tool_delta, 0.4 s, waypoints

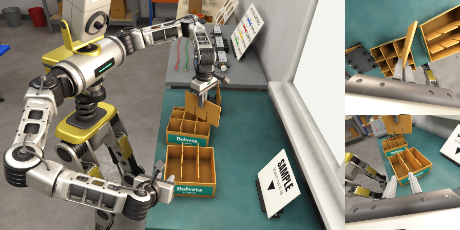R -19 689 577, 32 49 81, 94 -3 -34, 32. L 124 653 931, 0 100 1, -68 0 -74, 3. Base. Camera 875, 0 61 79, 100 -1 0

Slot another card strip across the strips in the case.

R488500465496526506500 L547584497500501467497
